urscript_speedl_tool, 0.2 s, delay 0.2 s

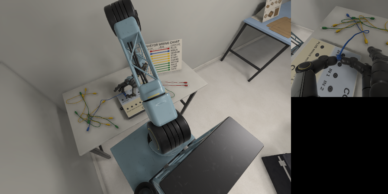R -168 872 564, -46 68 -57, -77 0 63, 7, tips 0 -18 157, 30 93 177, 0 12 160, -30 93 177. Base. Head -37 58. Camera 969, 0 85 53, 100 0 0

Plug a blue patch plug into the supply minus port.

speedl(in_tool([-0.021, 0.009, -0.001, 0.00, 0.00, 0.00]), a=5)
rq_move(255)
set_thumb([0.000, 0.000, 0.000])
set_index([0.000, 0.000, 0.000])
set_middle([0.000, 0.000, 0.000])
set_ring([0.000, 0.000, 0.000])
set_base([0.000, 0.000, 0.00])
set_head([0.00, 0.00])
